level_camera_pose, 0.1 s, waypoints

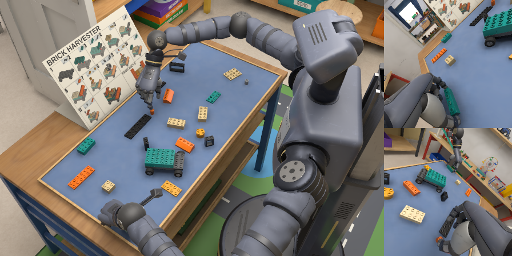R -141 1027 1008, 4 100 0, -38 1 -93, 29, tips 15 16 124, 15 77 125, 6 43 74, -10 40 66, -21 39 59. L -218 1092 554, 1 100 0, 72 0 -70, 44, tips 15 -6 125, 15 -87 126, 6 -44 74, -10 -40 66, -21 -39 59. Base. Camera 1859, 0 76 65, 100 0 0
R465757502504600500462501407029t500500500i500500500m500500500r500500500l500500500 L445773389501600500572500430044t500500500i500500500m500500500r500500500l500500500 B500500500

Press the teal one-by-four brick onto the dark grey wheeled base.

R465758526502600500450501413029i500499500l499500500 L445773388500600500571500429039t500496500i500502500 B500500499
